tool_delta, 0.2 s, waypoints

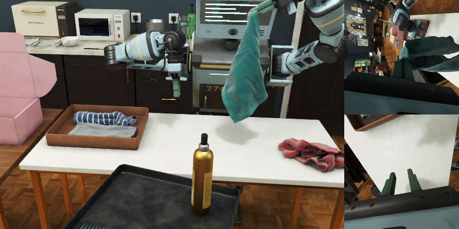R 23 498 1254, 5 98 -19, 13 19 97, 30. L 279 171 1174, -88 47 9, 46 88 -5, 3. Base. Camera 1477, 0 43 90, 100 -1 0

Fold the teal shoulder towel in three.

R485502492502489505503 L496502499500500500501 B500500500
